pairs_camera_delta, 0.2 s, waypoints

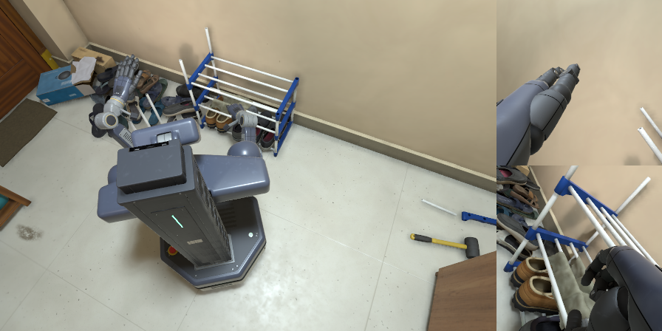R -87 -257 1549, -12 20 97, -45 -88 13, 20, tips 17 22 107, 17 71 108, 6 44 74, -10 41 66, -22 39 60. L -472 -363 1254, 29 -45 84, -12 86 50, 29, tips 55 -104 74, 27 -143 97, 4 -153 102, -18 -145 97, -40 -123 85. Base. Camera 1586, -5 -48 -88

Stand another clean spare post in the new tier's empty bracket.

R: position x=+0 y=+0 z=+0 grip=+1 thumb thumb_x=+0 thumb_y=+0 thumb_z=+0 index index_x=+0 index_y=+0 index_z=+0 middle middle_x=+0 middle_y=+0 middle_z=+0 ring ring_x=+0 ring_y=+0 ring_z=+0 little little_x=+0 little_y=+0 little_z=+0 | L: position x=+0 y=+0 z=-1 rotation rx=+0.1 ry=+0.0 rz=+0.0 grip=-1 thumb thumb_x=+0 thumb_y=+0 thumb_z=+0 index index_x=+0 index_y=+0 index_z=+0 middle middle_x=+0 middle_y=+0 middle_z=+0 ring ring_x=+0 ring_y=+0 ring_z=+1 | base forward=-25 left=-1 turn_left=-0.8
